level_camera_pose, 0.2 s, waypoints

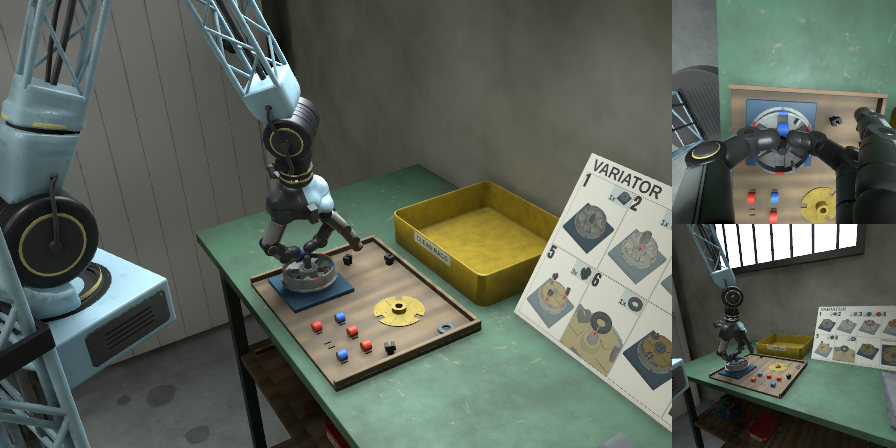R -121 684 1146, -5 98 21, 88 -5 47, 6, tips 0 -17 158, 30 100 175, 0 13 160, -30 100 175. Camera 759, -4 48 88, 100 9 0
R470671537495598521588495547006t500500500i500500500m500500500r500500500

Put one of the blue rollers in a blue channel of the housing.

R470673537495598521588495547000t500506497m500493497
